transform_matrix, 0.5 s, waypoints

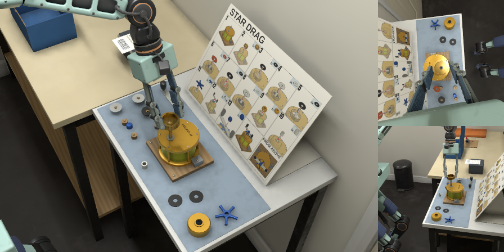R 551 1 955, 3 -34 -94, -99 -11 0, 48. Base. Camera 116 -679 1857, 38 52 -76, 81 -58 1
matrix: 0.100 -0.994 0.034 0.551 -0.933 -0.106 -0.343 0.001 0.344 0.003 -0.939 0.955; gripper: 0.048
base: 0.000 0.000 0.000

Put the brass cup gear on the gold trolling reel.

matrix: 0.300 -0.948 0.107 0.550 -0.889 -0.319 -0.328 0.002 0.345 0.003 -0.939 0.949; gripper: 0.041
